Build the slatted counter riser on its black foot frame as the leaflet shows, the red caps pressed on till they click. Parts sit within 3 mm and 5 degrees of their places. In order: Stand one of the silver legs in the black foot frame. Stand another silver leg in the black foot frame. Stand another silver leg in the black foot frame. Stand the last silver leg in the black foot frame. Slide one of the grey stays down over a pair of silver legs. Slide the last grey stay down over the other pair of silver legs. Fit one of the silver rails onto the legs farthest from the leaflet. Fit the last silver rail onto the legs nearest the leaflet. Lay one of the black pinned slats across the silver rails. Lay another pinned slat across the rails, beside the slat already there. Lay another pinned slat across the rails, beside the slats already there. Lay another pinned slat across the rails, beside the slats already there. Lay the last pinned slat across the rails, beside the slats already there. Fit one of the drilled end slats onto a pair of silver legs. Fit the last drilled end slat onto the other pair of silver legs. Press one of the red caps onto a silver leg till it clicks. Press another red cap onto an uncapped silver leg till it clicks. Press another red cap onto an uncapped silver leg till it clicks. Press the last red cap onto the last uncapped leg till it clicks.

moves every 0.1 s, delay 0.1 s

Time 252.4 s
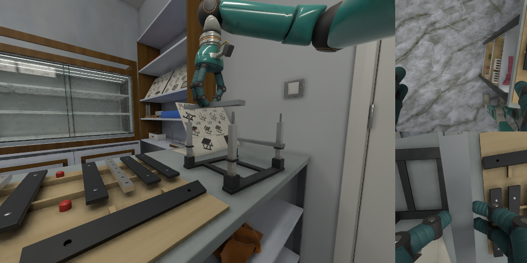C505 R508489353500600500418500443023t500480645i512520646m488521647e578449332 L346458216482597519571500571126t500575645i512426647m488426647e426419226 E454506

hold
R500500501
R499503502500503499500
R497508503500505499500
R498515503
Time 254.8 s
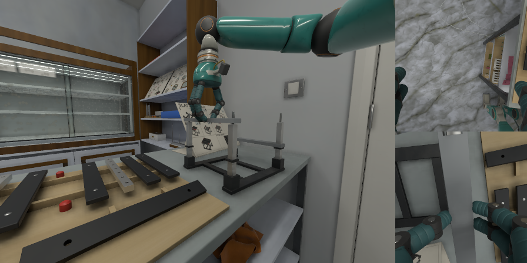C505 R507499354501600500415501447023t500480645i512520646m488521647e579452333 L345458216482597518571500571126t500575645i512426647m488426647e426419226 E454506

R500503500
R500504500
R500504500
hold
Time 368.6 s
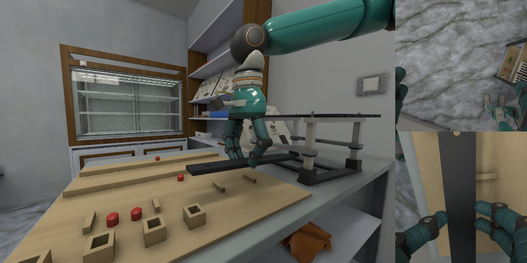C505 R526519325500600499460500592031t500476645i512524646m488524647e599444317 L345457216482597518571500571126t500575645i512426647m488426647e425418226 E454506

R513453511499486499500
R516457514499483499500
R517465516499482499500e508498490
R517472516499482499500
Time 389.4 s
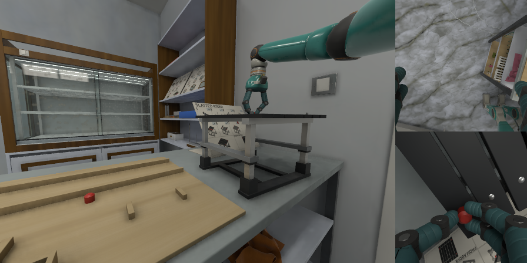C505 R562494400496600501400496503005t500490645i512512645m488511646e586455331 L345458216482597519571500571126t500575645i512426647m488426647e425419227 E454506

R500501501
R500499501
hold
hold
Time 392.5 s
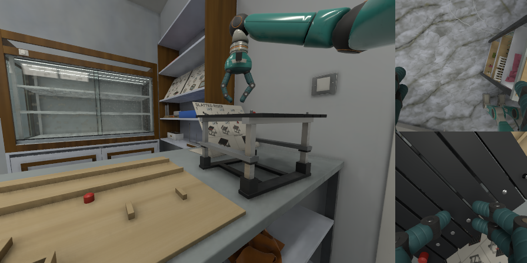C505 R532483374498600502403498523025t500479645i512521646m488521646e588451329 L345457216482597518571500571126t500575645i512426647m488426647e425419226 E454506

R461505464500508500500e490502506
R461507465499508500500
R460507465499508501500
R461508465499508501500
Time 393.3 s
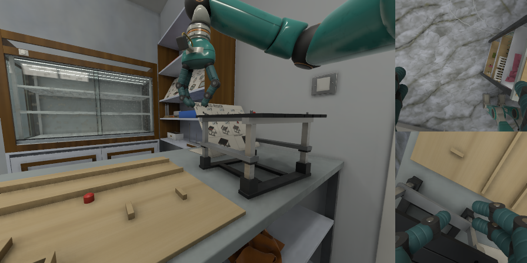C505 R497490343498600502411498546025t500479645i512521646m488521646e570457338 L345457216482597518571500571126t500575645i512426647m488426647e425419226 E454506

R462511465500508501500
R462512465499508501500e462501505
R461512466499508501500e460497502
R462513466500508500500e457499500
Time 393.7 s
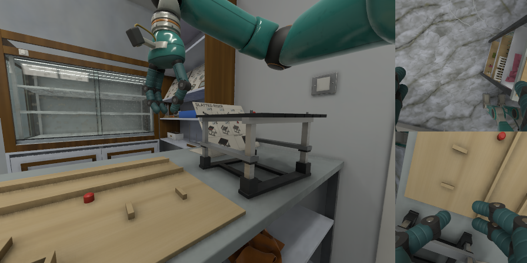C505 R480495327499600502417498556025t500479645i512521646m488521646e554456341 L345457216482597518571500571126t500575645i512426647m488426647e425418226 E454506

R462513466500508500500e455503498
R462515466499508501500e455505495
R462516466500508501500
R463516466500508500500
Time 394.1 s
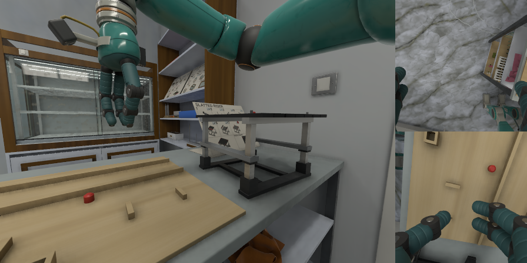C505 R463501312499600502425498566025t500479645i512521646m488521646e534457340 L345457216482597518571500571126t500575645i512426647m488426647e425419226 E454506

R463517467500508500500
R463518467500507501500
R463520467500507501500
R464521467499507501500
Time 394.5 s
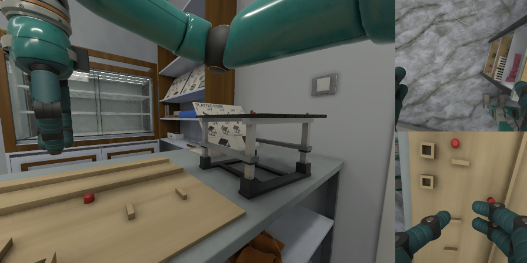C505 R447509297500600502433498574025t500479645i512521646m488521646e514461334 L345457216482597518571500571126t500575645i512426647m488426647e425419226 E454506

R465522468500507501500
R465524469500507501500e465509475
R468526472500506501500
R474527476500505500500
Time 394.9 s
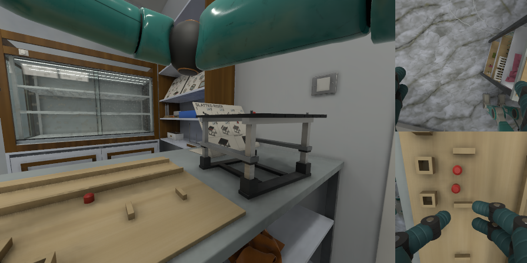C505 R431520283500600502441498581025t500479645i512521646m488521646e496465323 L345457216482597518571500571126t500575645i512426647m488426647e425419226 E454506

R483524485500504500500
R491518492
R497510497
R499503499500500501500
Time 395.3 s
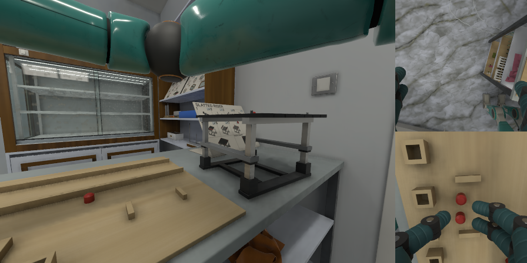C505 R424529277500600502445498584025t500479645i512521646m488521646e488471316 L345457216482597518571500571126t500575645i512426647m488426647e425419226 E454506

R500500500
hold
R500501500
R499507499
R498513499
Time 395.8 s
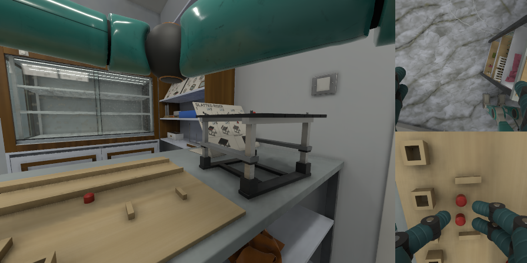C505 R424529277499600502445498584025t500479645i512521646m488521646e488471316 L345457216482597518571500571126t500575645i512426647m488426647e425419226 E454506

R498518499
R499519499
R500516500
R500512500
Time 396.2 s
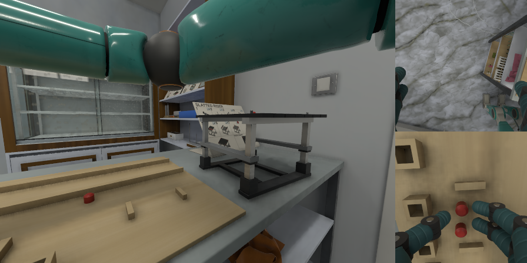C505 R424536276500600502445498584025t500479645i512521646m488521646e487475315 L345457216482597518571500571126t500575645i512426647m488426647e425419226 E454506

R500506500
R500502500
hold
R500500500
Rt500503500i500496500m500496500
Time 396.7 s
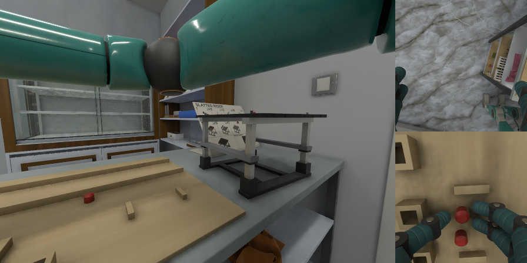C505 R424540276499600502445498584025t500479645i512521646m488521646e487477315 L345457216482597518571500571126t500575645i512426647m488426647e425419226 E454506

Rm500495500
Rt500504500i500496500
Rt500504500i500496500m500495500
Ri500496500m500495500
Rt500504500i500496500m500495500
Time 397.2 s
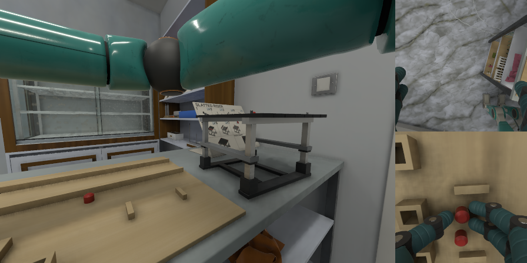C505 R424540276499600502445498584017t500483645i512517646m488516646e487477315 L345457216482597518571500571126t500575645i512426647m488426647e425419226 E454506

Ri500496500m500495500
Rt500499500i500496500m500499500
Ri500496500
Ri500495500m500500499
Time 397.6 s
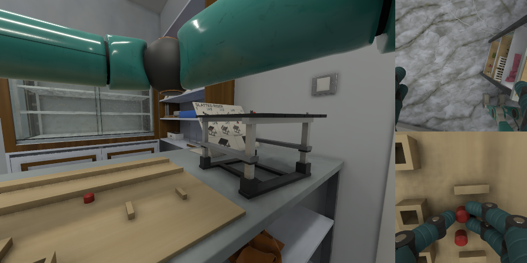C505 R424539276499600502445498584011t500485645i512513647m488513647e487477315 L345457216482597518571500571126t500575645i512426647m488426647e425419226 E454506

Ri500495500
Rt500503499i500499499m500497499
Rt500506499i500499499m500495499
Rt500505499i500500499m500496499
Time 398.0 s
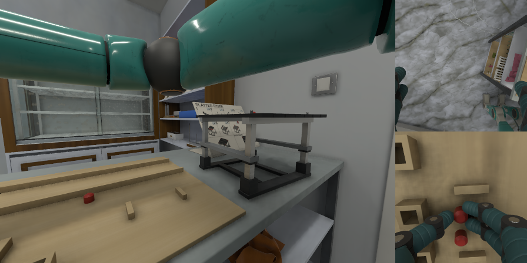C505 R424539276499600502445498584011t500483645i512510647m488512646e487477315 L345457216482597518571500571126t500575645i512426647m488426647e425419226 E454506

Ri500498499
Ri500497499m500496499
Rt500505498i500496498
hold
Rt500506498m500495498
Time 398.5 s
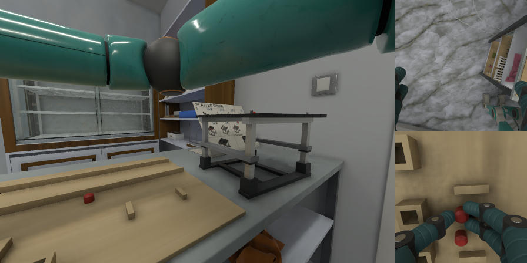C505 R424539276499600502445498584010t500484645i512511646m488511647e487477315 L345457216482597518571500571126t500575645i512426647m488426647e425419226 E454506

hold
hold
hold
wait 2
R500490500
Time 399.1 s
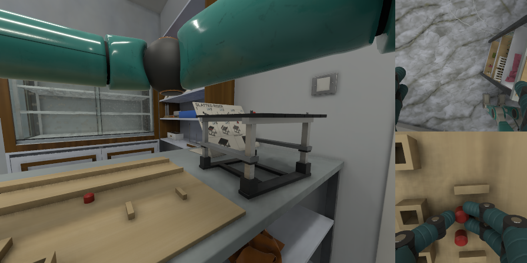C505 R424540276499600502445498584009t500485645i512510646m488511646e487477315 L345457216482597518571500571126t500575645i512426647m488426647e425419226 E454506

R501479500e501486502
R505470502500499501500e504480505
R511466505500498500500
R521465510500497500500
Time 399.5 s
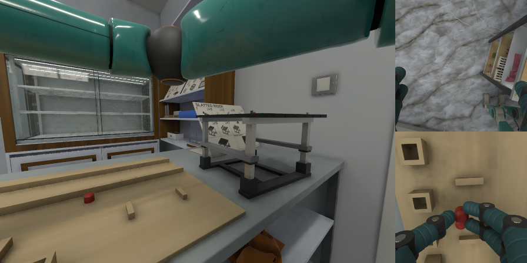C505 R425530277498600502444497583009t500485645i512510646m488511646e488472316 L345457216482597518571500571126t500575645i512426647m488426647e425419226 E454506

R531467516500495500500
R537469519500494499500m500494498
R540473520499493499500t500507498i500496499
R541476520499492499500t500508497i500495498m500493497
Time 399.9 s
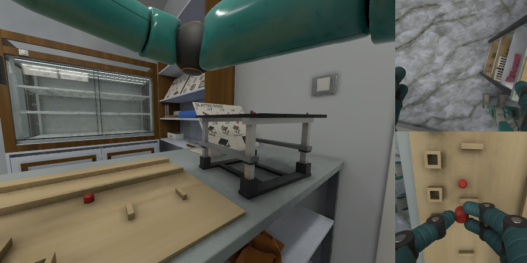C505 R439515284498600502438497578009t500485645i512510646m488511646e498465325 L345457216482597518571500570126t500575645i512426647m488426647e425419226 E454506

R542478521500493499500
R542479521500493499500m500492497e541487519
R543481521500492499500
R544482522500492499500
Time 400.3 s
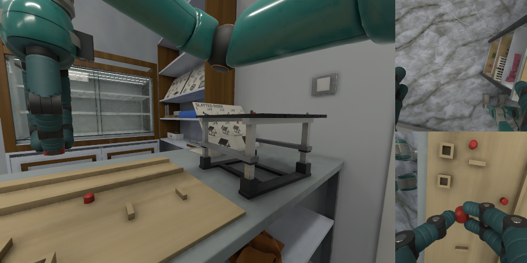C505 R458505293498600501430498571008t500485645i512510646m488511646e516460335 L345457216482597519571500570126t500575645i512426647m488426647e425419226 E454506

R544483522500493499500
R544484522500493499500
R544485522500492499500
R544486522500492499500
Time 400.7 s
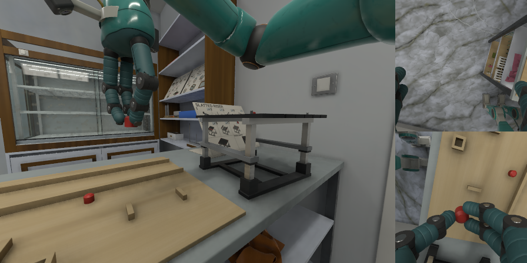C505 R477498303498600501422497562008t500485645i512510646m488511646e537456340 L345457216482597519571500570126t500575645i512426647m488426647e425419226 E454506

R544486522500492499500
R545487523500492499500
R545488523500493499500t500506497i500496499m500493497
R545489522500493500500t500505498i500497500m500494498
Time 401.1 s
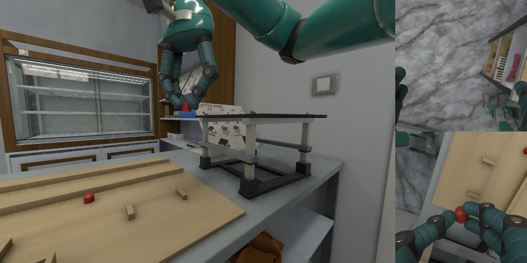C505 R497492313498600501415497552008t500485645i512510646m488511646e562453339 L345457216482597519571500570126t500575645i512426647m488426647e425419226 E454506

R545489522500492500500
R545490522500492499500i500497499
R545491522500492499500
R545491523500492499500
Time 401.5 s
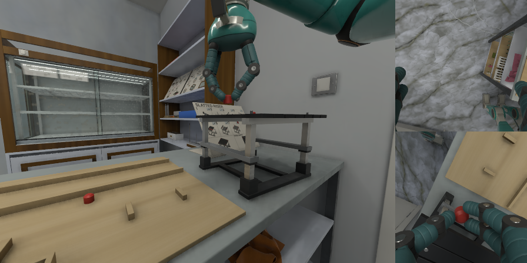C505 R517487322498600501409498542009t500485645i512510647m488511646e588448327 L345457216482597519571500570126t500575645i512426647m488426647e425419226 E454506

R545491523500492499500e539487459
R545492522500491500500e532492461
R545494523500491500500
R546495523500492500500
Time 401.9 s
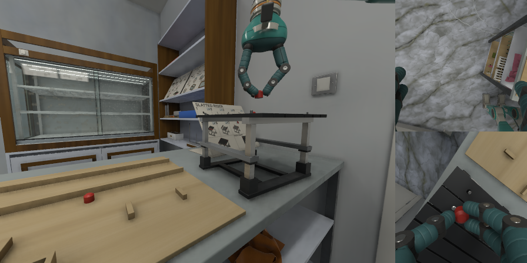C505 R537483332497600500405497530009t500485645i512510647m488511646e606442309 L345457216482597518571500571126t500575645i512426647m488426647e425419226 E454506

R546495523500492499500
R546496523501492499500
R545497523501492500500t500506498i500496499
R545498523500492500500t500507497i500496498m500493497e509504487
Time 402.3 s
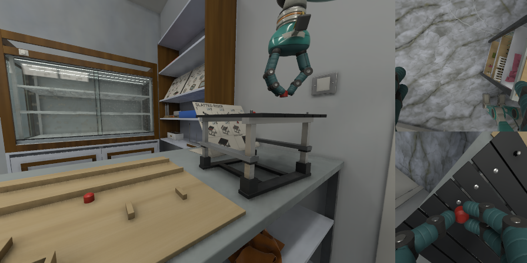C505 R558481343497600500402497519009t500485645i512510647m488511646e614440295 L345457216482597519571500570126t500575645i512426647m488426647e425418226 E454506

R545500523500492499500t500508497i500495498m500492497
R542503522501492499500
R537505519501493499500
R528506514500495499500
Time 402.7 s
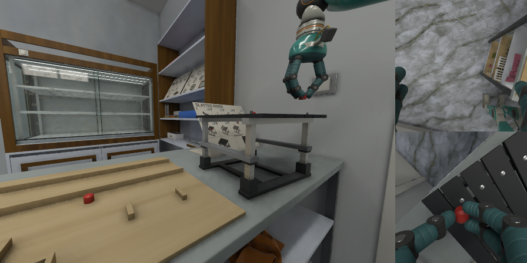C505 R577482352497600500400497507008t500485645i512510646m488511646e617442290 L345457216482597518571500570126t500575645i512426647m488426647e425419226 E454506

R518507509500497500500t500506498i500496499m500493498
R508505505t500505498i500497499m500494498
hold
hold
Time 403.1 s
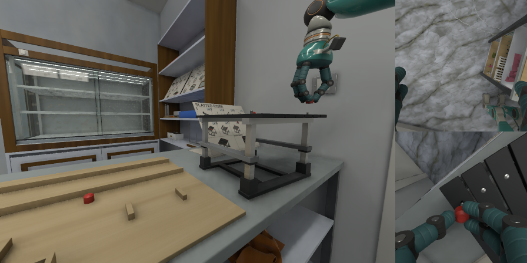C505 R584484356497600500400497503009t500485645i512510647m488511647e618442289 L345457216482597518571500571126t500575645i512426647m488426647e425419226 E454506

R499500499500499499500
hold
R500501500
R499506500501500500500
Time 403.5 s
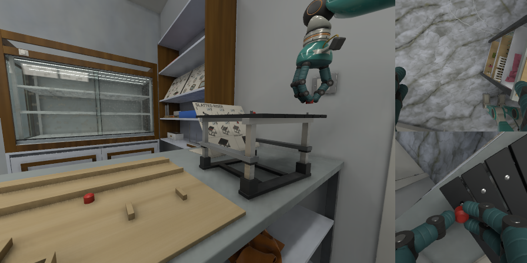C505 R584484355498600500400498502009t500485645i512510647m488511647e617442289 L345457216482597518571500571126t500575645i512426647m488426647e425419226 E454506

R497511500502500501500
R498511500
R499510500
R500506500
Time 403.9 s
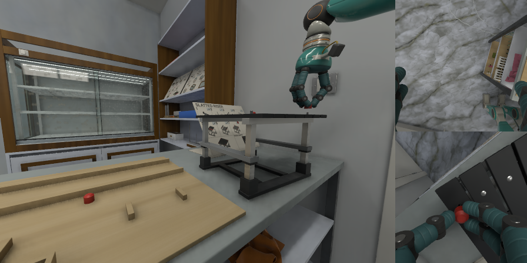C505 R583489355497600501400497502009t500485645i512510647m488511647e618443288 L345457216482597518571500571126t500575645i512426647m488426647e425419226 E454506

R500502500
hold
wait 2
R500502500
R500504501
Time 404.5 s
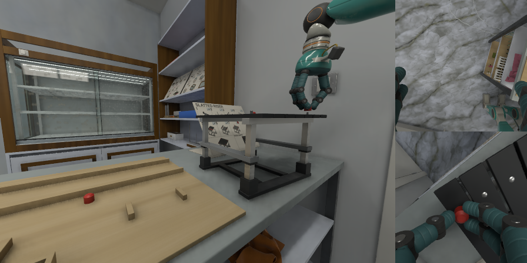C505 R583490355497600502400497502009t500485645i512510647m488511647e618443288 L345457216482597518571500571126t500575645i512426647m488426647e425419226 E454506

R501505501
R500506500
R500506500
R500505500
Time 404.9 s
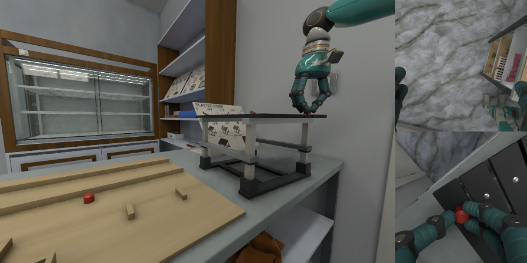C505 R583492355497600501400497502009t500485645i512510647m488511647e618443288 L345457216482597518571500571126t500575645i512426647m488426647e425419226 E454506

hold
R500500500t500506498m500493497
hold
hold
R500500500
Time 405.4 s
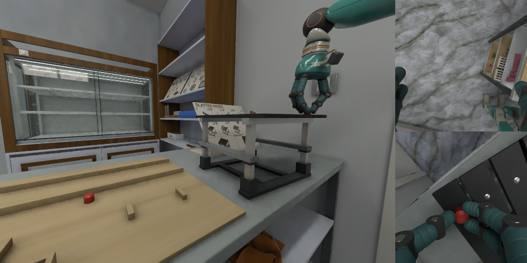C505 R583492356497600502400497502008t500485645i512510646m488510646e618443288 L345457216482597518571500571126t500575645i512426647m488426647e425419226 E454506

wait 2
Rt500507498
Rt500512495i500492497m500489495
Rt500516493i500489495m500486493
hold
R500503500
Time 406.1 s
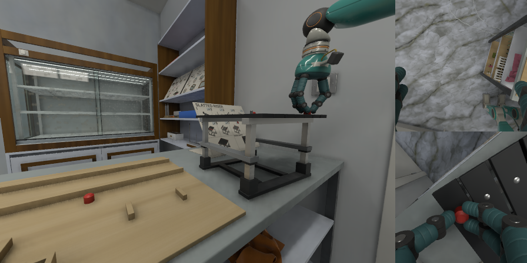C505 R583492356497600501400497502007t500485645i512509646m488510646e618443288 L345457216482597518571500571126t500575645i512426647m488426647e425419226 E454506

R500505500
R500506500t500517493m500486494
R500508500500500500500t500519491i500488495m500484493
R500510500t500521490i500487494m500482492
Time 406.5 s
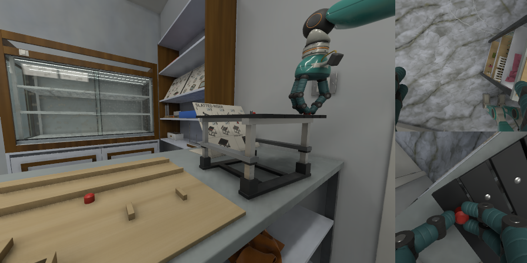C505 R583493356497600502400497502006t500485645i512508645m488509645e619443288 L345458216482597519571500571126t500575645i512426647m488426647e426419226 E454506

R500510500t500522489i500486494m500482491
R500510500i500484493m500483493
R500509501
R500506501
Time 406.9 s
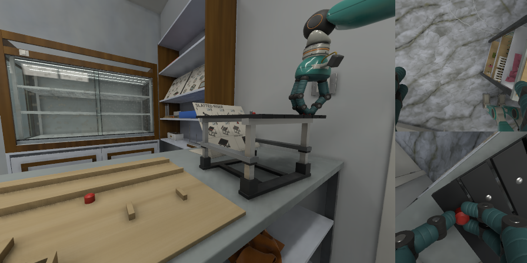C505 R584494356497600503400497502005t500486644i512508645m488509645e619443287 L345458216482597519571500571126t500575645i512426647m488426647e426419226 E454506

R500503500
R500500500
R500498500
hold
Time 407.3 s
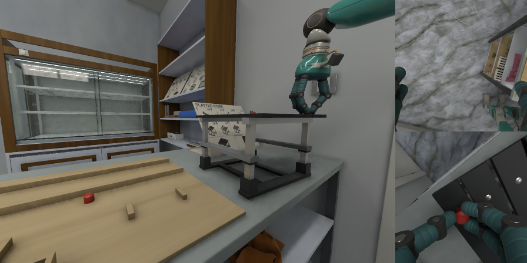C505 R583493355497600502400497502006t500486644i512508646m488510646e619443287 L345457216482597518571500571126t500575645i512426647m488426647e425419226 E454506

R500499500t500516493i500488494m500486494
Rt500515494i500489495m500487495
Rt500516493i500488494m500487494
Rt500514494i500490495m500489495
Rt500505498i500497498m500496498
Rt500499500i500501500m500501500
Rt500498500i500502500m500502500
Rt500497500i500503500m500503500
Rt500496500i500504500m500504500
Rt500494500i500510500m500508500
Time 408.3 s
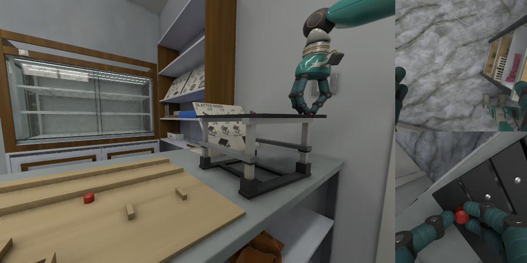C505 R583493355497600502400497502012t500483645i512511646m488512647e619443287 L345457216482597518571500571126t500575645i512426647m488426647e425419226 E454506

Rt500496500i500508500
Rt500499500
Rm500502500
hold
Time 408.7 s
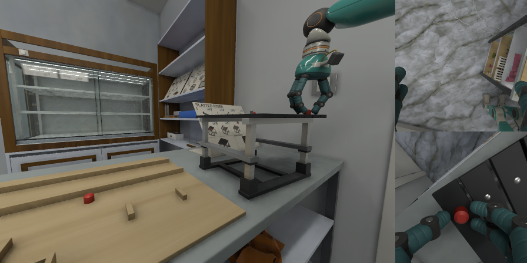C505 R583493355497600502400497502024t500478645i512519646m488520647e619443287 L345457216482597518571500571126t500575645i512426647m488426647e425419226 E454506

Ri500500501
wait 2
R500490500t500499501i500501500m500501500
R499480499
R494477496
R486479493
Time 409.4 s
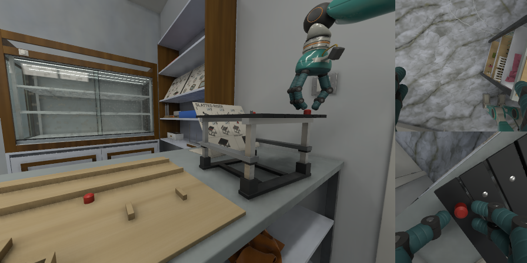C505 R583488355497600502400497502025t500478646i512520647m488520647e618442288 L345457216482597518571500571126t500575645i512426647m488426647e425419226 E454506

R473484487500499500500
R461490481
R455495477e496501511
R454498476
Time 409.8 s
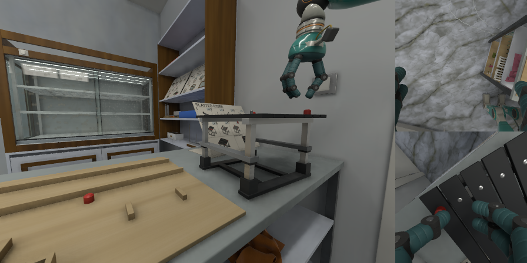C505 R572481350497600502400497501026t500478646i512521647m488521647e617441290 L345457216482597518571500571126t500575645i512426647m488426647e425419226 E454506

R454500476499499500500
R454502477
R453504477
R453505477500499500500
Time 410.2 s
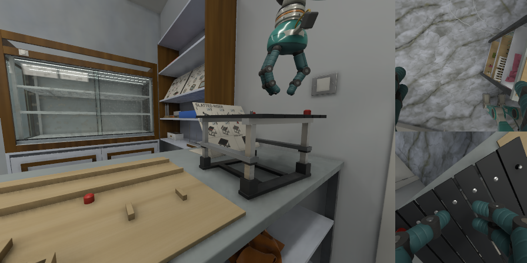C505 R551481339498600502400498500026t500478646i512521647m488521647e613441297 L345458216482597518571500571126t500575645i512426647m488426647e425419226 E454506

R453506477
R454507477
R454508477499499501500
R454508477
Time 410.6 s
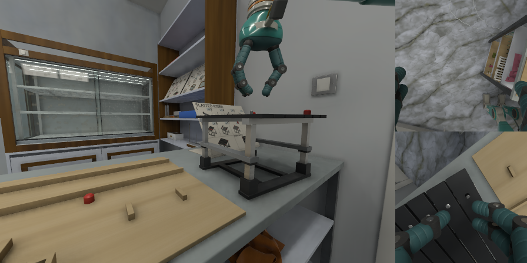C505 R530484329498600502400498499026t500478646i512521647m488521647e603443313 L345458216482597518571500571126t500575645i512426647m488426647e425419226 E454506

R454509478
R454510478e448514536
R454512477500499500500e444511530
R454512477
